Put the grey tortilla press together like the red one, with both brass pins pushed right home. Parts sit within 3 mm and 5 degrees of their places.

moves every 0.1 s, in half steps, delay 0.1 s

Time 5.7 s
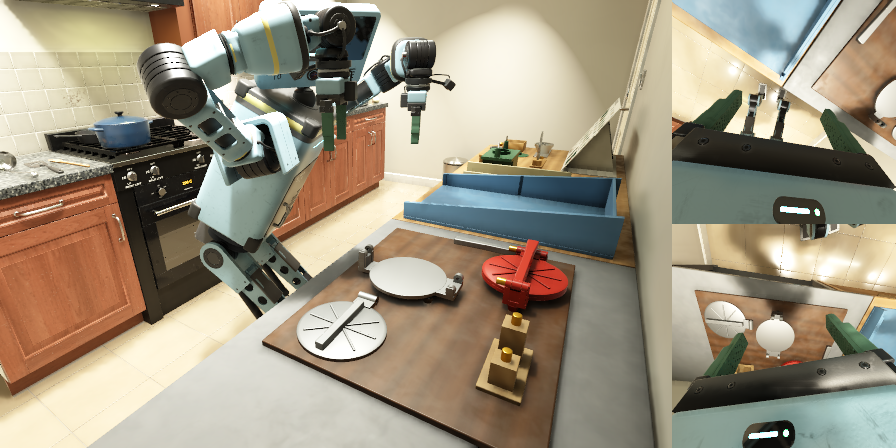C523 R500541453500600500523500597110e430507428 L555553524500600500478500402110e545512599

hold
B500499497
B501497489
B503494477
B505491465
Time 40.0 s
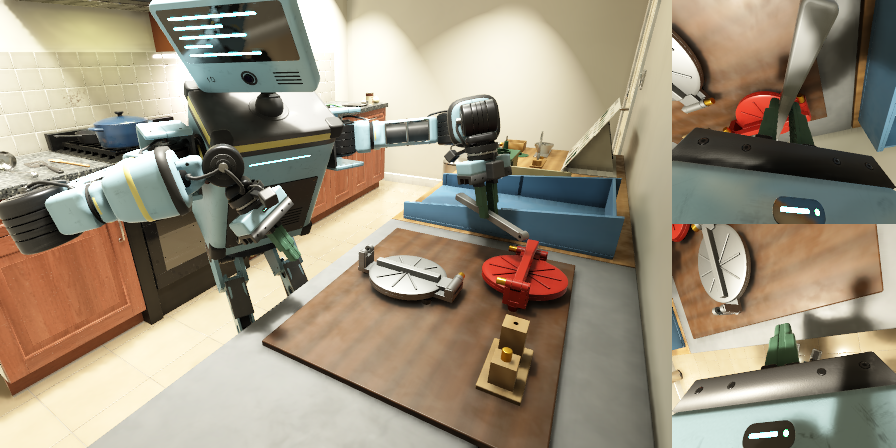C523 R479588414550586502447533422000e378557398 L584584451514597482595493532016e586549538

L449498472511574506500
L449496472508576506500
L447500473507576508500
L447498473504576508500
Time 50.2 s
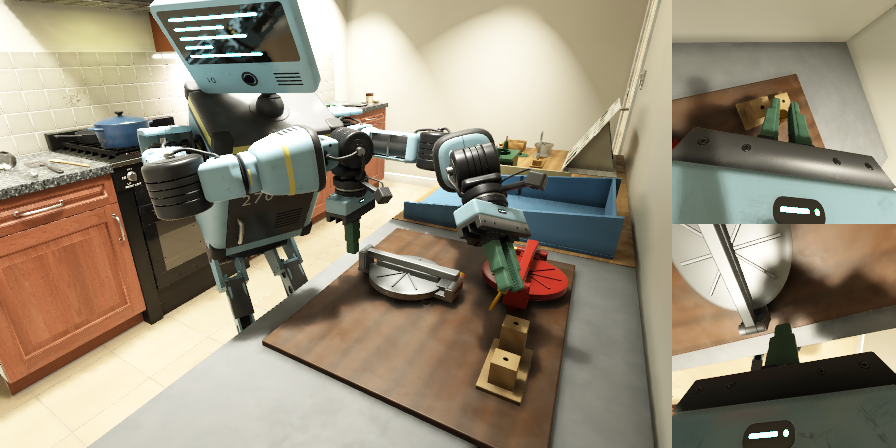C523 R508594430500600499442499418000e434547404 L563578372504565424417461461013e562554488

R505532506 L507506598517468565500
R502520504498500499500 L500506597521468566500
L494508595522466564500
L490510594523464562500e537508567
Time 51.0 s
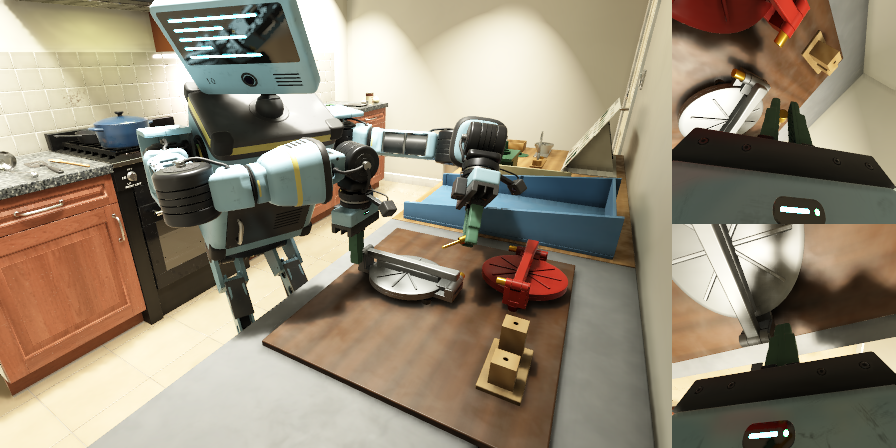C523 R509600431500600499442499418000e437551405 L559581414472576441505440420013e582559519

L457518588538462553500
L452520584539462551500e512504554
L445522584543462549500e510498550
L440522585545462546500e507504545
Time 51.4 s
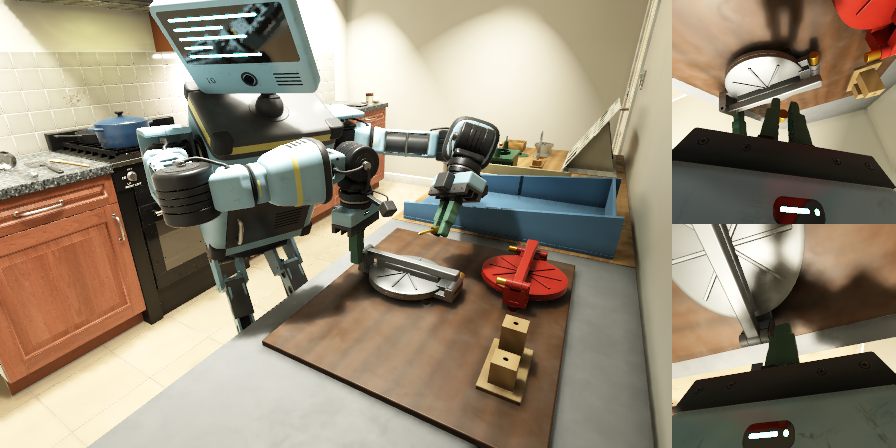C523 R509600431500600499442499418000e437551405 L550585433457577453547475415013e586561531

L434524583549462544500e504506538
L429526579550464540500
L428528574550466537500
L436528562542468534500
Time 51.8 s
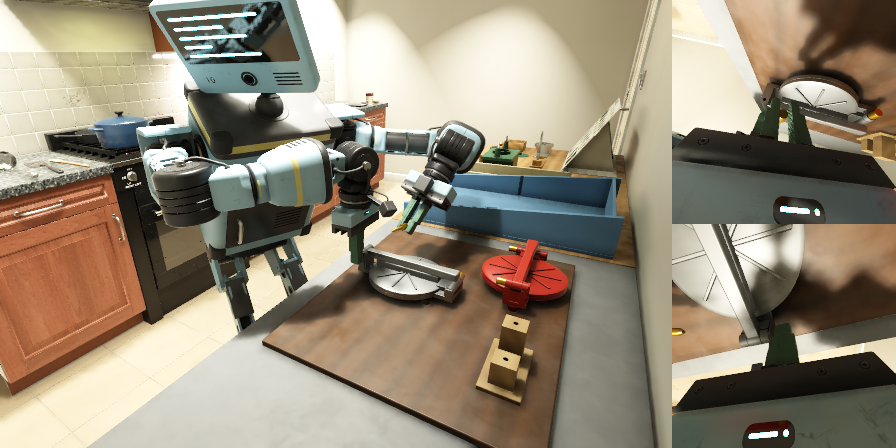C523 R509600431500600499442499418000e437551405 L535590450444576467570522432013e587562541

L453532537529478524500
L470534513516490512500
L484528498506498505500
L492520494502500501500
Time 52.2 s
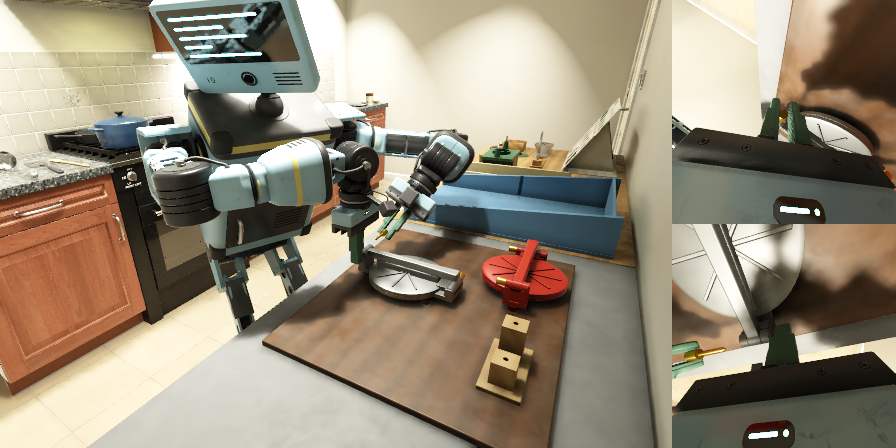C523 R509600431500600499442499418000e437551405 L526597457437573473573545449013e587565544

L498510496
hold
L500500500
hold
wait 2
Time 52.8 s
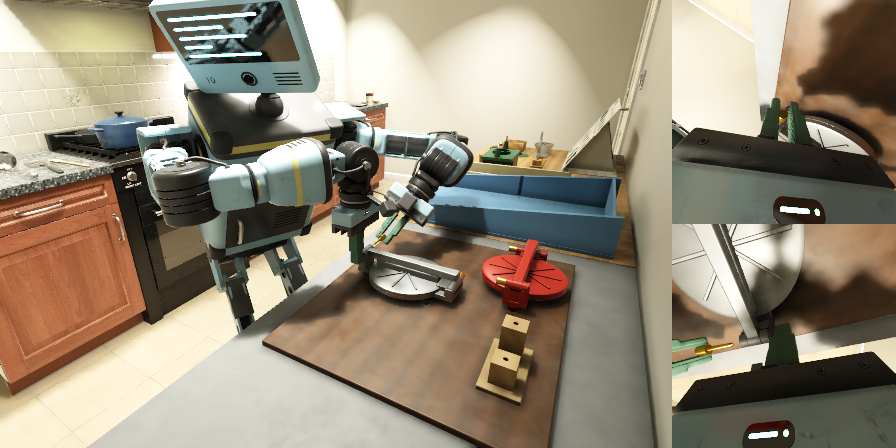C523 R509600431500600499442499418000e437551405 L525599456437573474573545449013e587566543

hold
R503502502 L500502497
R505502504500502500500 L498502493
L496504492503502500500
R502500501 L494504491
L492502487
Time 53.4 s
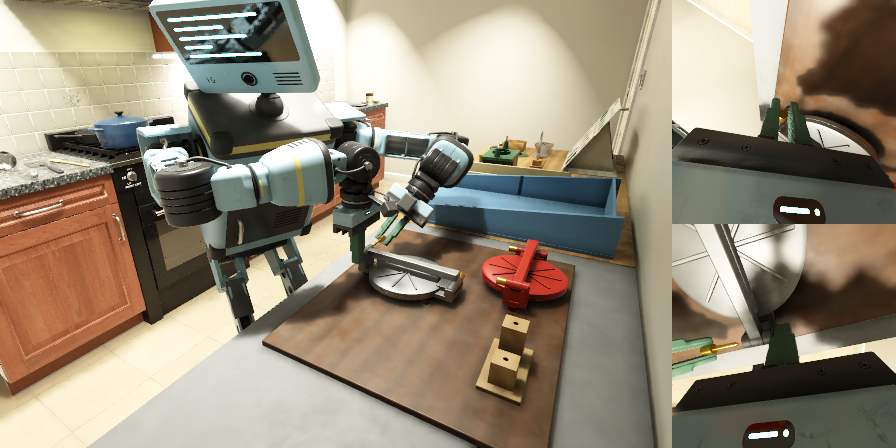C523 R510601431500600499442499419000e438551405 L525599455437573475573545449013e586566542

R500500503 L491500486
R502500504 L491500486
L491500486e499494482
R502500501 L489500484
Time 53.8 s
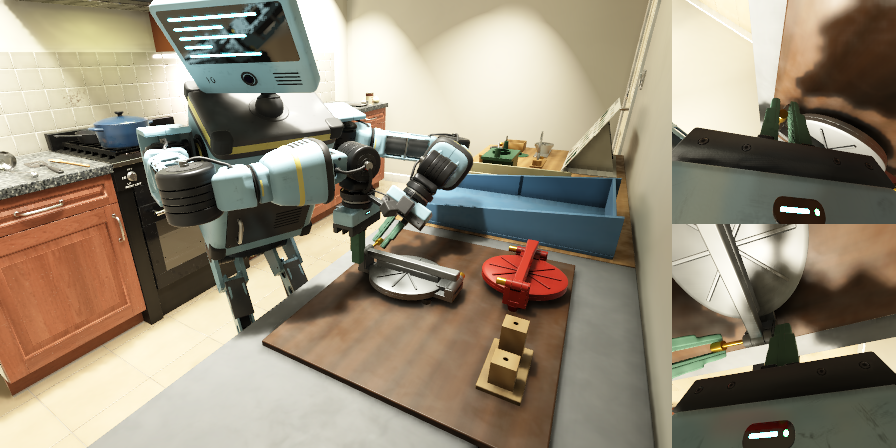C523 R510601432500600499442499419000e438551406 L523600453437573475573545449013e586567538

L489500482500500500500
L489500482
L489500482
L487500480
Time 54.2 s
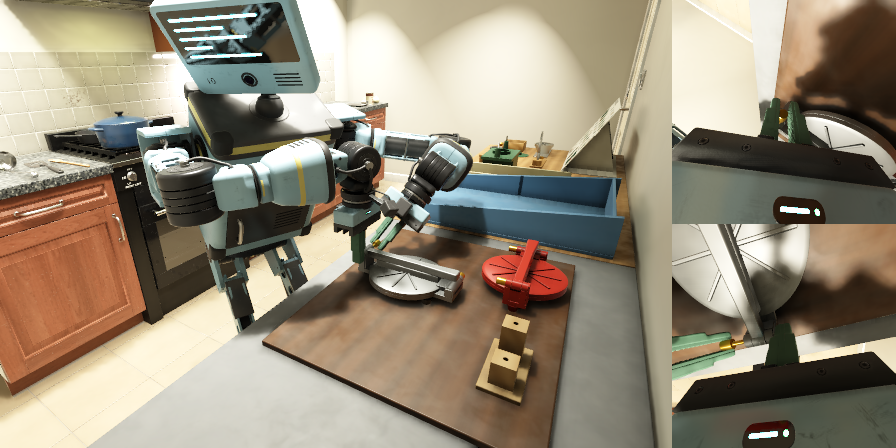C523 R510601432500600499442499419000e438551406 L521600450437573476572546448013e586566534

L487500480
L489500482
L489500482
L489500482
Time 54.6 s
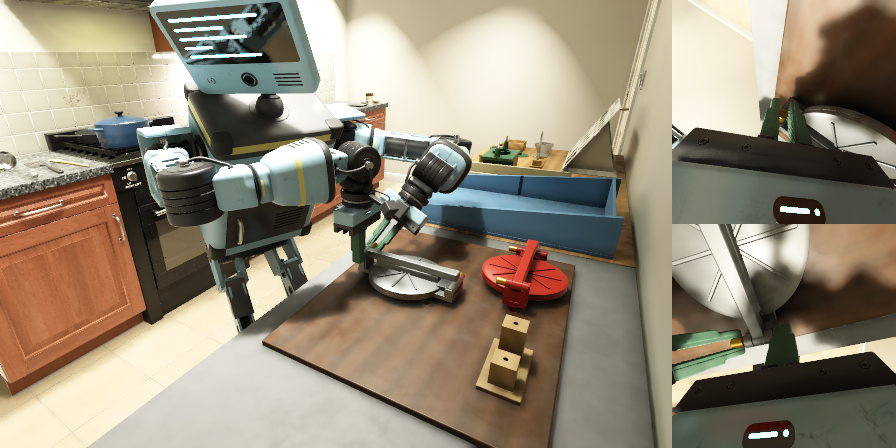C523 R510601432500600499442499419000e438551406 L519600447437573476572546448013e585566530

L488500479
hold
hold
hold
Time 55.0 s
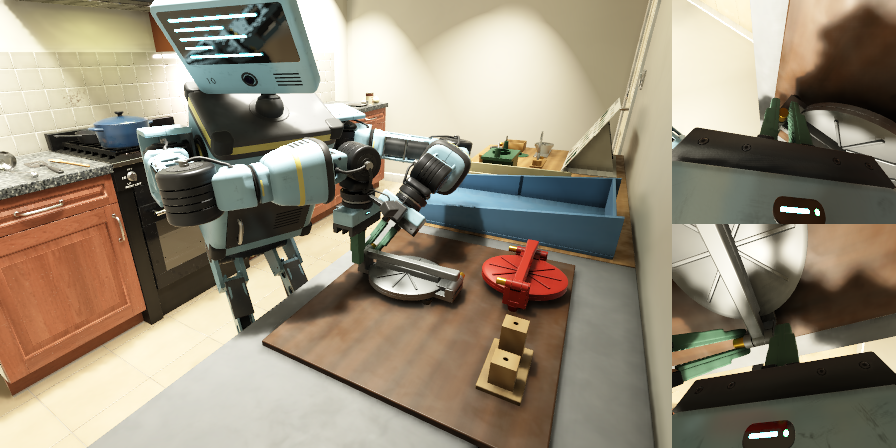C523 R510601431499600498441498419000e438551406 L517600445437574477573546449013e584566528

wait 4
R502500504 L496500489497500500511
R500500500501498498500 L496500492
R496498495 L499500494499498502500
R493490490501498498500 L498500499
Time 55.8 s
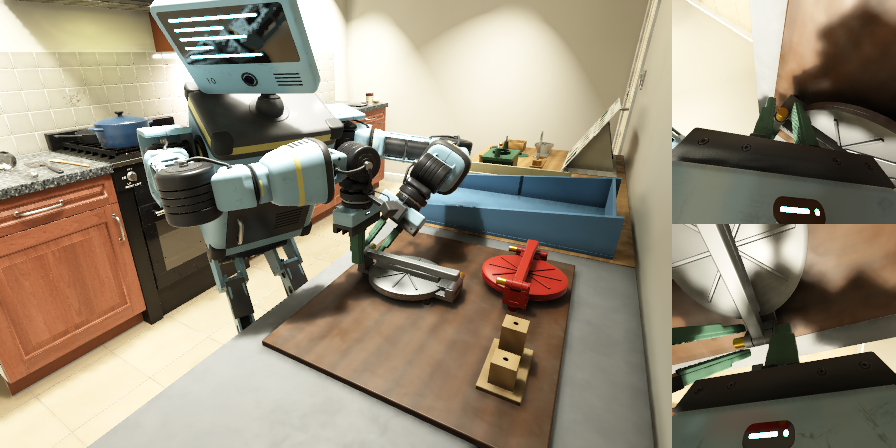C523 R510600431500600498442498418000e438551405 L517600445437574476573546449024e584566528

R491468486 L499500502500500500500
R488446489500498500540 L500498503
R477434491500498500540e479460494 L502490507
R460432490500500500540 L506478512
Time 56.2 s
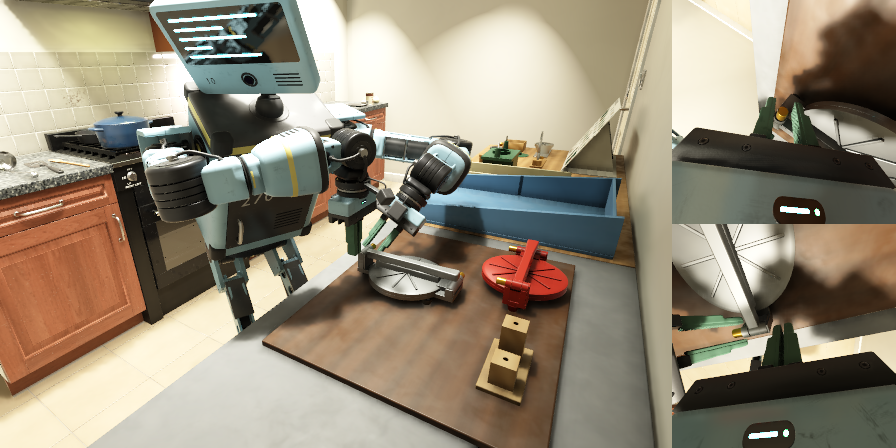C523 R507592429500600499443499418010e435548404 L517599445437574476573546449024e584566528

R446434489500502500540 L512458521
R443444490499500502540 L512442531500500500540
R456460492499500502540 L508434543500500500540
R472476494502500501540 L500430550502500501540e507464535
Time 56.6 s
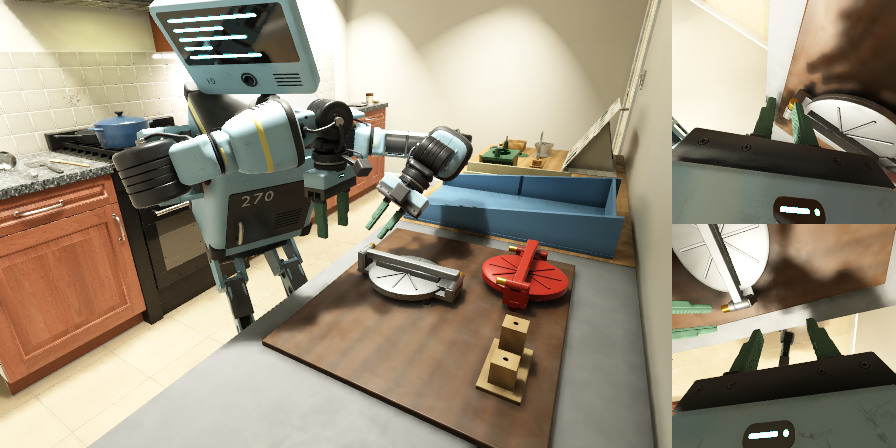C523 R496578426500600498443499418068e426541402 L520589450437574476573546449030e586563532

R487488498502500501535 L495436551502502501540
L494446545500502500540
L495462534500500500540
L497476520500500500531
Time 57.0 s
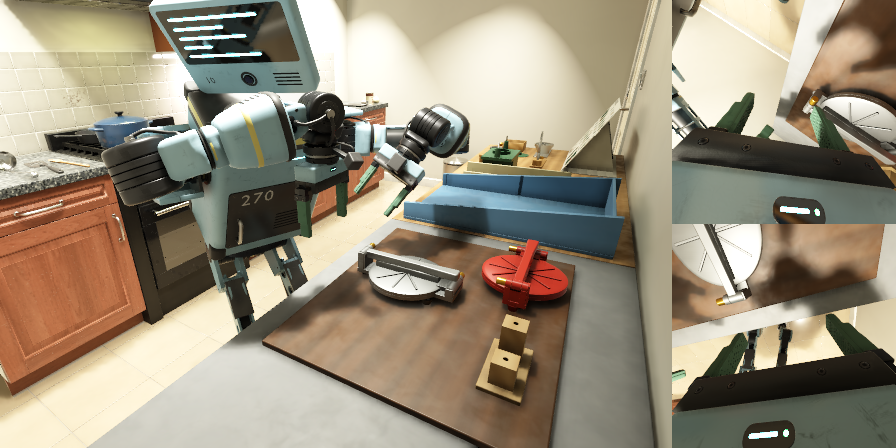C523 R494576426500600499443499418110e423539401 L519576461437574476573546449086e587556540

L498488509
L499496502
hold
hold
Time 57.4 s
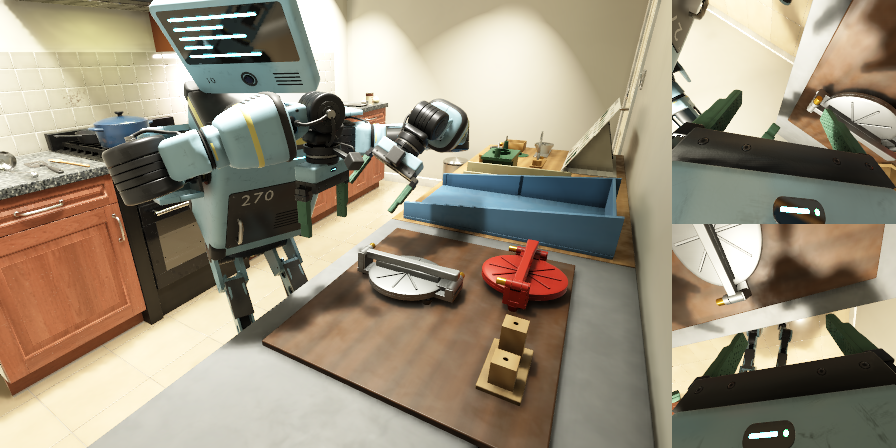C523 R494576426500600499443499418110e423539401 L518574463437574476573546449110e587555542

hold
hold
hold
hold
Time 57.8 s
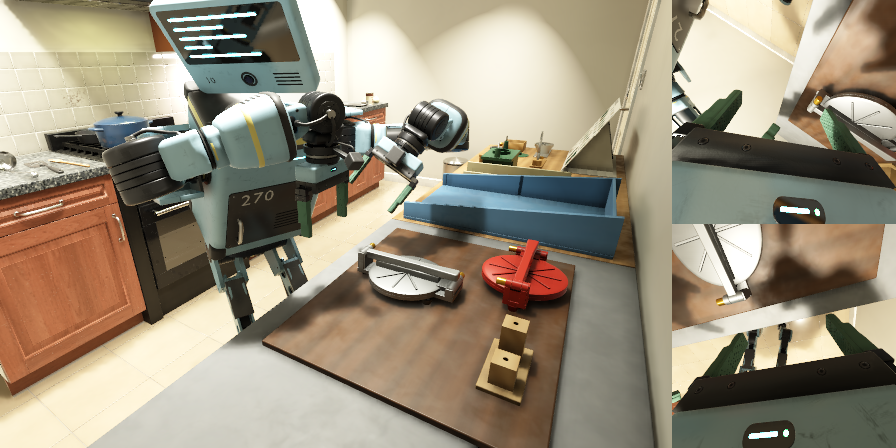C523 R494576426500600499443499418110e423539401 L518574463437574476573546449110e587555542

hold
hold
hold
hold
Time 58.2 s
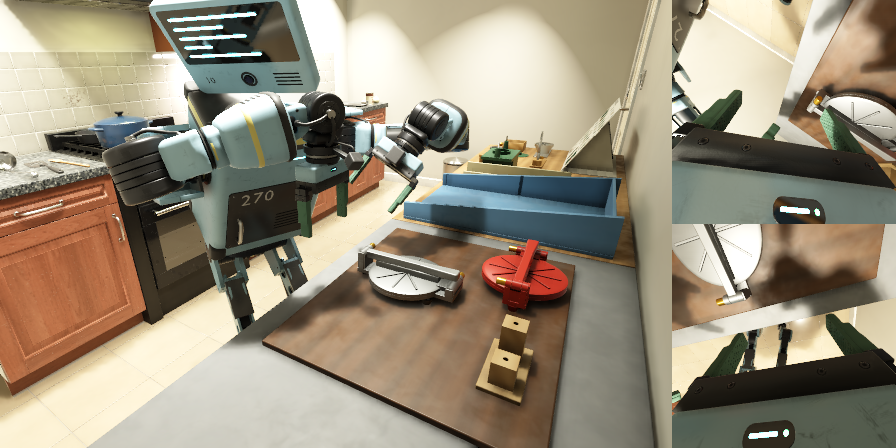C523 R494576426500600499443499418110e423539401 L518574463437574476573546449110e587555542

done
